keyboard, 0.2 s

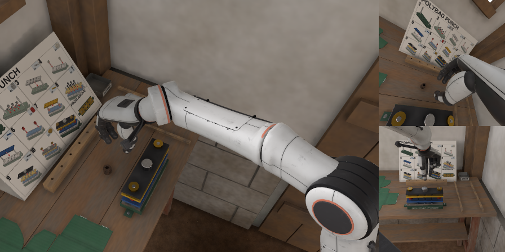R -98 844 591, 0 100 1, -80 -1 60, 36, tips 21 38 177, 34 95 178, 9 95 178, -14 57 94, -30 56 84. Base. Camera 997, 10 78 62, 99 -12 0

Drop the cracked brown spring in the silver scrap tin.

> a17 f16 s4 i1 q7
